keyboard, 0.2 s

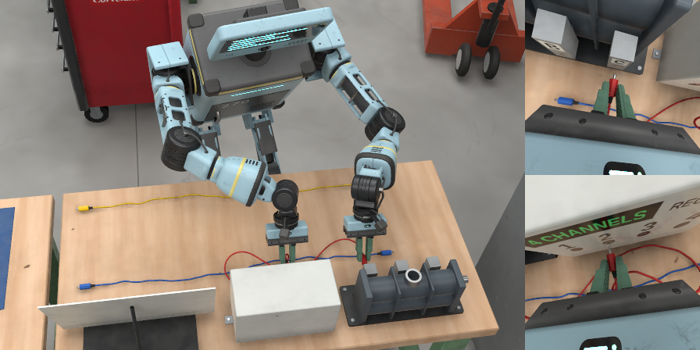R 124 1605 1006, 7 86 -50, -99 0 -14, 14. L 340 1606 1038, 5 87 -49, -99 -2 -14, 14. Base. Camera 1677, 3 77 64, 100 -3 0

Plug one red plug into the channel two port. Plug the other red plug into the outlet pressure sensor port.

R> d1 s8 x14 L> d1 f1 s8 x14
